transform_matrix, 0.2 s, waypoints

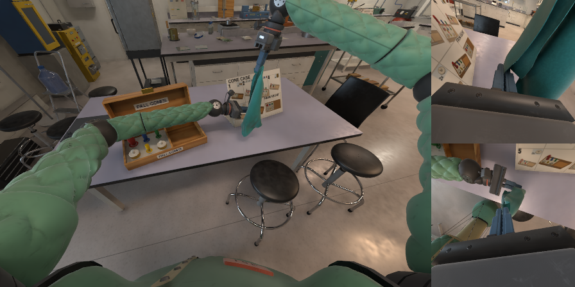R 801 -185 400, -5 20 -98, 67 -72 -18, 2. L 830 -196 175, 21 -96 -19, -98 -22 0, 2. Base. Head 0 46. Camera 146 -2 623, 69 0 -72, 0 -100 0
right matrix: 0.740 0.671 -0.054 0.801 0.666 -0.719 0.199 -0.185 0.095 -0.183 -0.978 0.400; gripper: 0.002
left matrix: 0.044 -0.976 0.214 0.830 -0.184 -0.218 -0.958 -0.196 0.982 0.003 -0.189 0.175; gripper: 0.002
base: 0.000 0.000 0.000
head: -0.001 0.798

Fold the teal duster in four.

right matrix: 0.677 0.734 -0.056 0.799 0.728 -0.656 0.199 -0.187 0.110 -0.176 -0.978 0.396; gripper: 0.000
left matrix: 0.053 -0.976 0.212 0.826 -0.227 -0.218 -0.949 -0.185 0.972 0.002 -0.233 0.172; gripper: 0.000
